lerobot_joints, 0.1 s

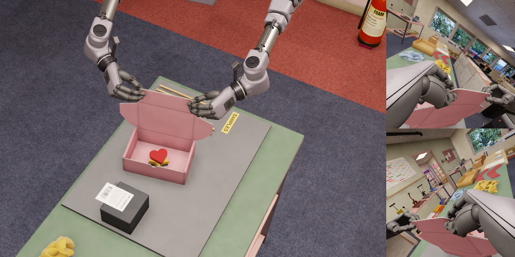R joints -49 6 130 79 -47 -11, 193 -69 269, -2 93 -38, 100 2 0, 0, tips 15 38 124, 21 51 125, 5 51 125, -11 40 61, -27 38 56. L joints -51 15 130 86 -39 -11, 191 99 270, 1 -93 -38, -100 -1 0, 0, tips 15 -39 123, 21 -52 124, 5 -52 125, -11 -40 61, -27 -37 56. Torso joints 794. Base. Camera 1353 326 1595, -62 -12 -77, -25 97 6
{"right_j1.pos": -49.0, "right_j2.pos": 5.6, "right_j3.pos": 129.8, "right_j4.pos": 78.6, "right_j5.pos": -47.4, "right_j6.pos": -10.6, "right_grip.pos": 0, "right_thumb_x.pos": 15.0, "right_thumb_y.pos": 38.4, "right_thumb_z.pos": 123.7, "right_index_x.pos": 20.8, "right_index_y.pos": 51.3, "right_index_z.pos": 124.7, "right_middle_x.pos": 5.0, "right_middle_y.pos": 51.1, "right_middle_z.pos": 125.5, "right_ring_x.pos": -11.4, "right_ring_y.pos": 40.0, "right_ring_z.pos": 61.3, "right_little_x.pos": -27.2, "right_little_y.pos": 37.8, "right_little_z.pos": 55.6, "left_j1.pos": -50.8, "left_j2.pos": 14.9, "left_j3.pos": 129.6, "left_j4.pos": 86.4, "left_j5.pos": -39.4, "left_j6.pos": -11.1, "left_grip.pos": 0, "left_thumb_x.pos": 15.0, "left_thumb_y.pos": -39.0, "left_thumb_z.pos": 123.3, "left_index_x.pos": 20.9, "left_index_y.pos": -52.0, "left_index_z.pos": 124.5, "left_middle_x.pos": 5.0, "left_middle_y.pos": -52.1, "left_middle_z.pos": 124.9, "left_ring_x.pos": -11.4, "left_ring_y.pos": -40.1, "left_ring_z.pos": 61.0, "left_little_x.pos": -27.1, "left_little_y.pos": -37.3, "left_little_z.pos": 55.6, "t1.pos": 793.7, "forward.pos": 0.0, "left.pos": 0.0, "turn_left.pos": 0.0}

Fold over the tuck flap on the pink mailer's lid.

{"right_j1.pos": -48.1, "right_j2.pos": 4.4, "right_j3.pos": 130.8, "right_j4.pos": 73.0, "right_j5.pos": -50.0, "right_j6.pos": -3.2, "right_grip.pos": 0, "right_thumb_x.pos": 17.1, "right_thumb_y.pos": 55.9, "right_thumb_z.pos": 116.4, "right_index_x.pos": 19.9, "right_index_y.pos": 43.2, "right_index_z.pos": 121.5, "right_middle_x.pos": 5.0, "right_middle_y.pos": 41.1, "right_middle_z.pos": 119.8, "right_ring_x.pos": -11.4, "right_ring_y.pos": 40.0, "right_ring_z.pos": 59.7, "right_little_x.pos": -27.1, "right_little_y.pos": 37.8, "right_little_z.pos": 54.7, "left_j1.pos": -50.0, "left_j2.pos": 13.8, "left_j3.pos": 130.6, "left_j4.pos": 80.3, "left_j5.pos": -41.7, "left_j6.pos": -2.8, "left_grip.pos": 0, "left_thumb_x.pos": 17.0, "left_thumb_y.pos": -55.2, "left_thumb_z.pos": 116.6, "left_index_x.pos": 19.9, "left_index_y.pos": -45.0, "left_index_z.pos": 121.1, "left_middle_x.pos": 5.0, "left_middle_y.pos": -43.4, "left_middle_z.pos": 120.6, "left_ring_x.pos": -11.4, "left_ring_y.pos": -40.1, "left_ring_z.pos": 59.0, "left_little_x.pos": -27.0, "left_little_y.pos": -37.3, "left_little_z.pos": 54.7, "t1.pos": 793.7, "forward.pos": -0.1, "left.pos": 0.3, "turn_left.pos": 0.0}
